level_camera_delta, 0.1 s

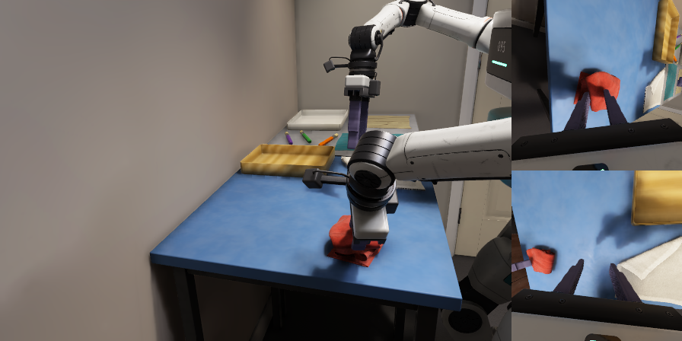R 241 275 907, -10 98 -18, 48 21 85, 60. L 168 366 612, 8 79 61, 9 -61 78, 34. Base. Camera 416, -3 34 94, 100 7 0

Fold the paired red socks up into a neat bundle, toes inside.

R500500500 L500500500500500500510 B500500500
